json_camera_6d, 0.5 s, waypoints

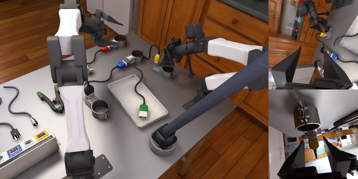R 149 -134 1046, -77 8 64, -47 61 -64, 61. L -65 -224 870, 80 0 59, -30 87 40, 75. Camera 1533, 7 -68 -73
{"right": {"position": [0.149, -0.134, 1.046], "rotation": [0.435, 0.792, 0.428, -0.472, 0.605, -0.641], "gripper": 0.061}, "left": {"position": [-0.065, -0.224, 0.870], "rotation": [0.514, 0.500, -0.697, -0.300, 0.866, 0.400], "gripper": 0.075}}

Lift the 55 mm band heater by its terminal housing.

{"right": {"position": [0.132, -0.115, 1.080], "rotation": [0.445, 0.792, 0.418, -0.478, 0.605, -0.637], "gripper": 0.061}, "left": {"position": [-0.065, -0.224, 0.870], "rotation": [0.514, 0.501, -0.696, -0.301, 0.865, 0.400], "gripper": 0.075}}
